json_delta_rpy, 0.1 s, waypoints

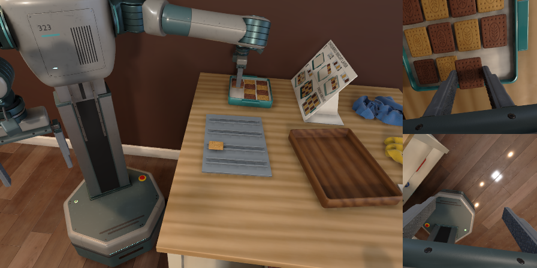R 495 -164 264, 0 0 -100, 0 -100 0, 128. L 66 753 88, -7 5 -100, 82 -57 -8, 47. Base. Camera 1077 -31 774, -67 38 -64, 47 88 3

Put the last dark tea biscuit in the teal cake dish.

{"right": {"position": {"x": 0.3, "y": -0.6, "z": -0.2}, "rotation": {"roll": 0.0, "pitch": -0.1, "yaw": 0.0}}, "left": {"position": {"x": 0.0, "y": 0.0, "z": -30.0}, "rotation": {"roll": -0.2, "pitch": -0.2, "yaw": 0.3}, "grip": 0.34}, "base": {"forward": 0.1, "left": -0.3, "turn_left": -0.1}}
